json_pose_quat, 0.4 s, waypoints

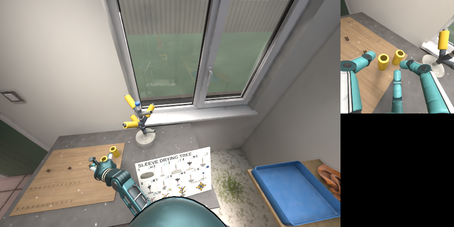R 366 424 190, 69 51 -52, 50 -85 -17, 47, tips 0 -64 152, 14 8 152, -14 8 153. Base. Head 8 43. Camera 112 12 851, 72 10 -68, 14 -99 0
{"arm": {"position": [0.366, 0.424, 0.190], "rotation": [0.201, -0.851, -0.189, -0.448], "gripper": 0.047, "thumb": [0.000, -0.064, 0.152], "index": [0.014, 0.008, 0.152], "middle": [-0.014, 0.008, 0.153]}, "base": [0.000, 0.000, 0.000], "head": [0.140, 0.752]}

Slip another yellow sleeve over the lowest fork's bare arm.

{"arm": {"position": [0.366, 0.452, 0.091], "rotation": [0.143, -0.834, -0.249, -0.471], "index": [0.014, 0.007, 0.152], "middle": [-0.013, 0.007, 0.153]}, "head": [0.142, 0.753]}
